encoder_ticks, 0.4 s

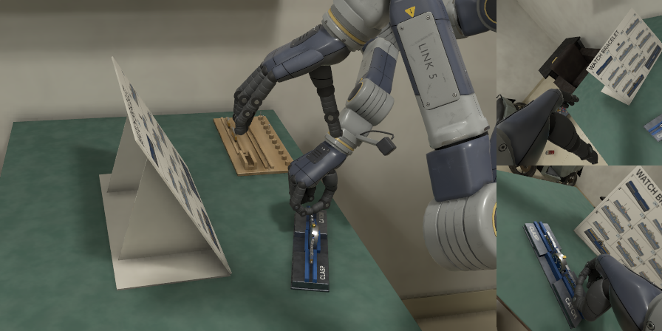R joints 28 65 -110 105 26 -60 62, 414 15 36, 2 -2 -100, 82 57 0, 0, tips 18 39 106, 20 51 107, 6 43 68, -10 41 60, -21 40 54. L joints 60 71 -35 111 62 -115 23, 437 321 341, 0 0 -100, -100 0 0, 96, tips 15 12 123, 21 -106 124, 4 -106 125, -13 -107 122, -28 -104 102. Torso joints 590. Base. Camera 370 1132 676, 13 -89 -44, -99 -16 3
2365,2783,801,3246,2346,1371,2749,0,18,39,106,20,51,107,6,43,68,-10,41,60,-21,40,54,2729,2855,1648,3316,2757,744,2308,96,15,12,123,21,-106,124,4,-106,125,-13,-107,122,-28,-104,102,590,0,0,2048

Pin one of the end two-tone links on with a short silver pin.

2366,2783,800,3247,2345,1370,2749,0,18,34,107,20,55,107,6,43,68,-10,41,60,-21,40,55,2729,2856,1649,3316,2758,743,2309,96,15,12,123,21,-106,124,4,-106,125,-13,-107,122,-28,-104,102,590,0,0,2048
